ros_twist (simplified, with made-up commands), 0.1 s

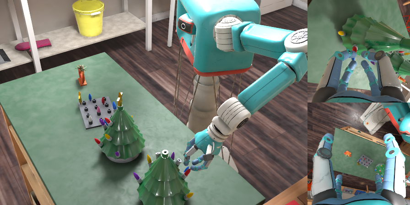R 339 -119 490, 0 0 -100, 1 100 0, 126, tips 0 -73 123, 72 0 123, 0 72 123, -72 0 123. L 274 661 154, 47 -7 -88, 84 33 43, 20, tips 0 17 123, 16 0 123, 0 -16 123, -17 0 123. Base. Camera 534 1375 970, -15 -77 -62, -98 19 1

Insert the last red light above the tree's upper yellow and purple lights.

right_twist: {linear: {x: 0.000, y: 0.000, z: 0.000}, angular: {x: 0.00, y: 0.00, z: 0.00}}
right_gripper: {position: 0.126}
right_thumb: {thumb_x: 0.000, thumb_y: 0.000, thumb_z: 0.000}
right_index: {index_x: 0.000, index_y: 0.000, index_z: 0.000}
right_middle: {middle_x: 0.000, middle_y: 0.000, middle_z: 0.000}
right_ring: {ring_x: 0.000, ring_y: 0.000, ring_z: 0.000}
left_twist: {linear: {x: 0.048, y: -0.163, z: 0.143}, angular: {x: 0.01, y: 0.12, z: -0.07}}
left_gripper: {position: 0.020}
left_thumb: {thumb_x: 0.000, thumb_y: 0.000, thumb_z: 0.000}
left_index: {index_x: 0.000, index_y: 0.000, index_z: 0.000}
left_middle: {middle_x: 0.000, middle_y: 0.000, middle_z: 0.000}
left_ring: {ring_x: 0.000, ring_y: 0.000, ring_z: 0.000}
cmd_vel: {linear: {x: 0.000, y: 0.000}, angular: {z: 0.00}}
